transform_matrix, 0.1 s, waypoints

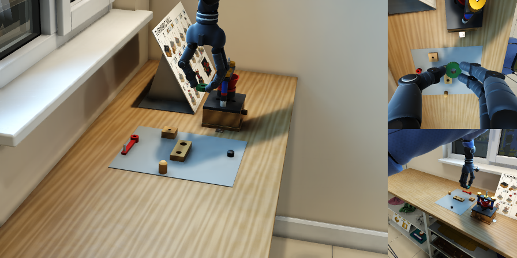R 783 -97 186, 1 0 -100, -100 -2 -1, 27, tips 0 -25 176, 15 25 178, -15 24 177. Base. Camera 261 1483 814, 29 -86 -42, -94 -35 6
matrix: 0.024 -1.000 0.005 0.783 -1.000 -0.024 0.004 -0.097 -0.004 -0.005 -1.000 0.186; gripper: 0.027; thumb: 0.000 -0.025 0.176; index: 0.015 0.025 0.178; middle: -0.015 0.024 0.177
base: 0.000 0.000 0.000

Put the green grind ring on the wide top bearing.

matrix: 0.072 -0.997 -0.003 0.776 -0.997 -0.072 0.000 -0.164 0.000 0.003 -1.000 0.217; gripper: 0.013; thumb: 0.000 -0.016 0.173; index: 0.015 0.016 0.176; middle: -0.015 0.017 0.175
